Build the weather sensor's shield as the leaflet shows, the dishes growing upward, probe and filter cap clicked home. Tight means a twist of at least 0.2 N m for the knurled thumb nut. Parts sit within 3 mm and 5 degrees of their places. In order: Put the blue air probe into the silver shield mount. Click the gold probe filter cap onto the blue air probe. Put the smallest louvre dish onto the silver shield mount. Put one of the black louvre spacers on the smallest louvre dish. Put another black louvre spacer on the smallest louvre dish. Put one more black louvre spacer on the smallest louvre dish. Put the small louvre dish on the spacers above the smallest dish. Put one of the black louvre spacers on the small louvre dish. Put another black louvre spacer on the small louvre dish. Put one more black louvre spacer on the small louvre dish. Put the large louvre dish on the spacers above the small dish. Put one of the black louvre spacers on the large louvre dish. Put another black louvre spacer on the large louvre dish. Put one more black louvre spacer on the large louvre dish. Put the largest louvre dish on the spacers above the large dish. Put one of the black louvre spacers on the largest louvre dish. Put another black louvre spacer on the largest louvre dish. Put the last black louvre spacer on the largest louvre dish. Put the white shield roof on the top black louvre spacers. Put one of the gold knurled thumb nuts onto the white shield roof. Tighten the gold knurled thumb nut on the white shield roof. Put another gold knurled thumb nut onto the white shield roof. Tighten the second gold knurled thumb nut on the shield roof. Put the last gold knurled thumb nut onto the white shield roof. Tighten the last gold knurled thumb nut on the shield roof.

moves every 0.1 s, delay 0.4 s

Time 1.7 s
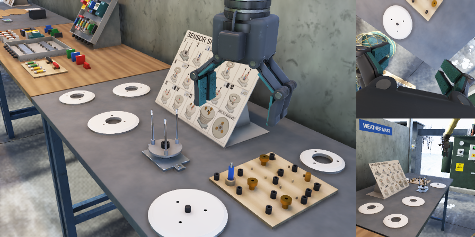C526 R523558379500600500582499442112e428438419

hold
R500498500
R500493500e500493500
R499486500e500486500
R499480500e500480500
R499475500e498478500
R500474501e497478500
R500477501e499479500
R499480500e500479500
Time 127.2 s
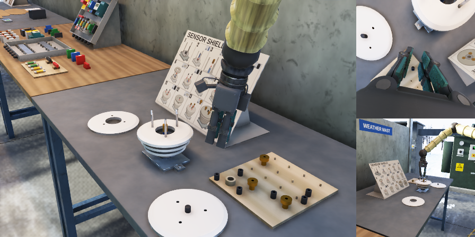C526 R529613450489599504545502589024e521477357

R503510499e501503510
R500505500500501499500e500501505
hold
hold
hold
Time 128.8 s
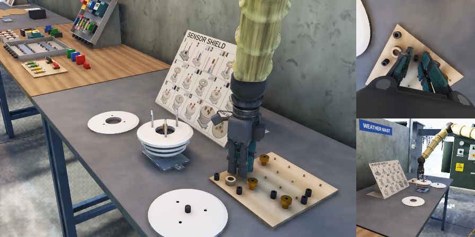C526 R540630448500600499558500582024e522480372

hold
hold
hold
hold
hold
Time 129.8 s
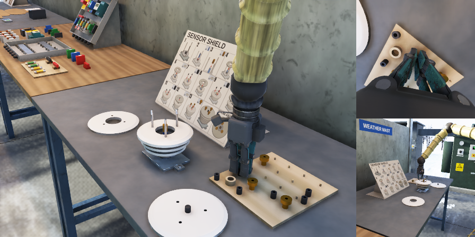C526 R540630448500600499558500582007e522480373

R476468512e494479498
R465468518500500499500e492475507
R456470522501500499500
R451471524
R450472525501499500500e488473521
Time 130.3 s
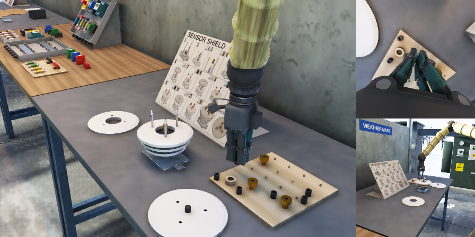C526 R534618451500600500558500582007e520473369

R450472525e487475521
R450473524501500500500e486475522
R450473524e484475524
R451475524501500500500e484477525
R454479522501500500500e484480525
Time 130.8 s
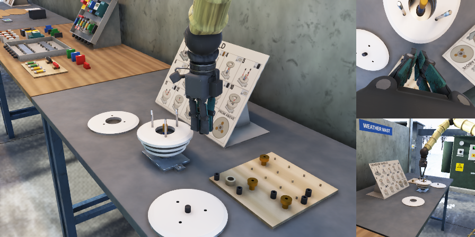C526 R509603463502600502557497582007e513458379

R464489518501500500500e488487523
R475499513e493496520
R486507507
R493510504
R497509501
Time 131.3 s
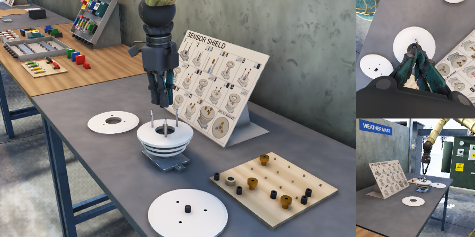C526 R484591475504600503557495582007e504446393

R499505500
hold
R500500500
hold
hold
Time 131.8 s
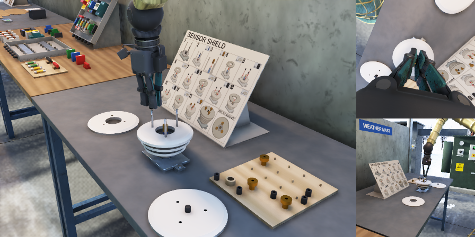C526 R480595477503600504558495582007e504447399

R500501500
R500502500
R499504500
R499506500
R499510500
R499513500
R500514500499500500500e503510508
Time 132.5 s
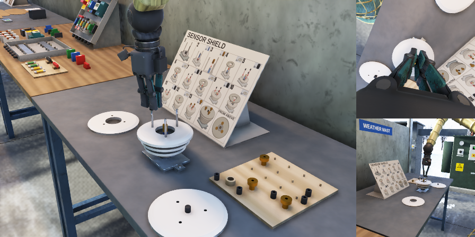C526 R480597477503600504557495582007e504447400

R500515500498500501500
R500516500497500502500
R500516501497500502500
R500512501
R500507500
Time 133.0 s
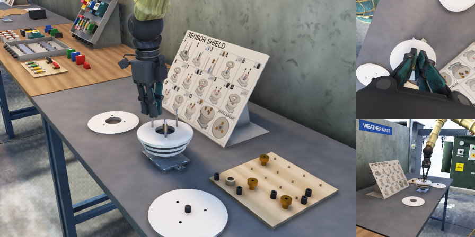C526 R480603477503600502557497582007e505452405

R500504499
R499502500
hold
hold
R500500500
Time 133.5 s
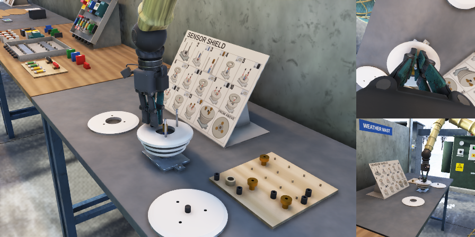C526 R481609477501600500557500582007e505456408

hold
hold
hold
R499499500500500500510
hold
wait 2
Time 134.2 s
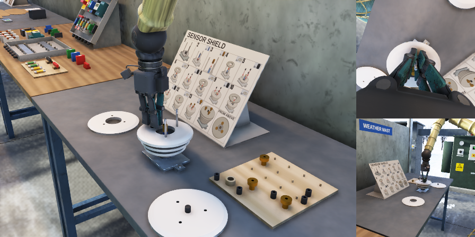C526 R481610477501600500557500582007e505456409

R500497500
R500492500
R500481500e501492485
R500469500e501487477
R503463497500501500507
